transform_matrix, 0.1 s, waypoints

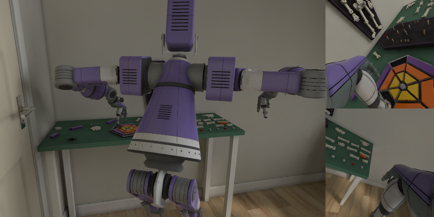R 360 -406 162, 0 0 -100, 98 18 0, 72, tips 15 -12 123, 15 106 124, 6 44 74, -10 40 66. L 299 401 58, 0 2 -100, -100 7 0, 45, tips 15 -6 124, 15 -86 125, 7 -44 74, -10 -40 66. Base. Camera -866 -209 469, 93 27 -25, 28 -96 1
right matrix: -0.175 0.985 0.003 0.360 0.985 0.175 0.000 -0.406 -0.001 0.003 -1.000 0.162; gripper: 0.072; thumb: 0.015 -0.012 0.123; index: 0.015 0.106 0.124; middle: 0.006 0.044 0.074; ring: -0.010 0.040 0.066
left matrix: -0.072 -0.997 -0.001 0.299 -0.997 0.072 0.025 0.401 -0.025 0.003 -1.000 0.058; gripper: 0.045; thumb: 0.015 -0.006 0.124; index: 0.015 -0.086 0.125; middle: 0.007 -0.044 0.074; ring: -0.010 -0.040 0.066
base: 0.000 0.000 0.000

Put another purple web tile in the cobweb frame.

right matrix: -0.175 0.985 0.002 0.361 0.985 0.175 0.000 -0.405 -0.001 0.002 -1.000 0.162; gripper: 0.071; index: 0.016 0.106 0.124; middle: 0.006 0.043 0.075
left matrix: 0.237 -0.971 -0.015 0.263 -0.970 -0.237 0.052 0.452 -0.054 0.002 -0.999 0.058; gripper: 0.027; thumb: 0.015 -0.018 0.124; index: 0.015 -0.074 0.125; ring: -0.010 -0.040 0.065
